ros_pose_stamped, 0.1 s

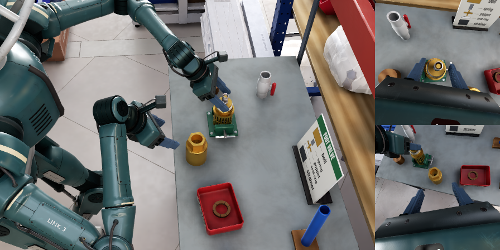R 425 -56 199, 56 26 -78, 43 -90 0, 70. L 601 118 121, 62 -12 -78, -20 -98 0, 58. Camera 432 -702 1071, 4 61 -79, 100 -6 1
right_pose: {position: {x: 0.4246, y: -0.0564, z: 0.1992}, orientation: {x: -0.922, y: -0.207, z: -0.321, w: 0.070}}
right_gripper: {position: 0.0700}
left_pose: {position: {x: 0.6014, y: 0.1180, z: 0.1207}, orientation: {x: 0.937, y: -0.094, z: 0.334, w: 0.033}}
left_gripper: {position: 0.0577}

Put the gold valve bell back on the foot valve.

right_pose: {position: {x: 0.4142, y: -0.1086, z: 0.2002}, orientation: {x: -0.930, y: -0.170, z: -0.319, w: 0.058}}
left_pose: {position: {x: 0.5997, y: 0.1172, z: 0.1489}, orientation: {x: 0.941, y: -0.091, z: 0.324, w: 0.033}}
left_gripper: {position: 0.0768}
